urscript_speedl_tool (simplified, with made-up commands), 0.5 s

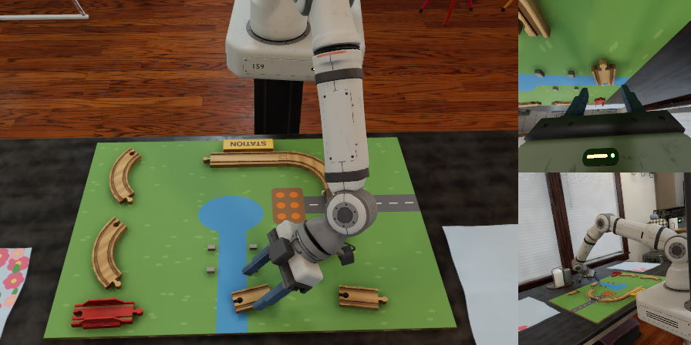R -5 777 445, -68 71 -19, 27 0 -96, 60. Camera 828, 0 74 68, 100 0 0

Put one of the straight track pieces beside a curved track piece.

speedl(in_tool([0.006, 0.002, 0.013, 0.00, 0.00, 0.00]), a=5)
rq_move(115)
